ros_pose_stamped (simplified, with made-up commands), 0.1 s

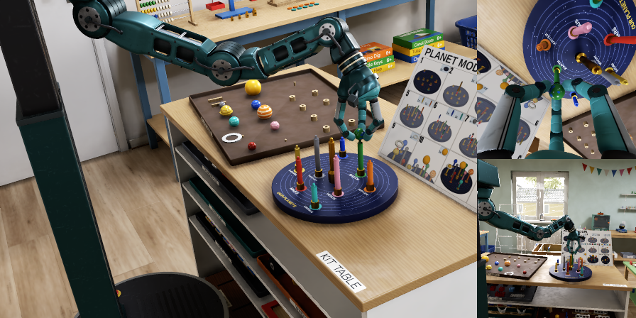R 577 -387 135, 0 0 -100, -41 91 0, 22, tips 0 -19 152, 17 10 152, -17 10 152. Base. Camera -9 -1518 755, 22 86 -46, 94 -31 -12
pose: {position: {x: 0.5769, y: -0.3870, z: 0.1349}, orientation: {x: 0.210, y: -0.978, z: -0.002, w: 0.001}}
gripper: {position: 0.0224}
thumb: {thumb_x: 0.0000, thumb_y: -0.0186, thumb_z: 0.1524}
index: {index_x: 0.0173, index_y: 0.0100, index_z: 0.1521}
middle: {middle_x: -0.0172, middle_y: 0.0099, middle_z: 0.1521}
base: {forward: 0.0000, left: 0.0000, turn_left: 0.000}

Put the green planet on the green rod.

pose: {position: {x: 0.5770, y: -0.3871, z: 0.1284}, orientation: {x: 0.211, y: -0.978, z: -0.001, w: 0.001}}
gripper: {position: 0.0079}
thumb: {thumb_x: 0.0000, thumb_y: -0.0099, thumb_z: 0.1486}
index: {index_x: 0.0060, index_y: 0.0034, index_z: 0.1464}
middle: {middle_x: -0.0066, middle_y: 0.0037, middle_z: 0.1473}
base: {forward: -0.0002, left: 0.0000, turn_left: 0.000}
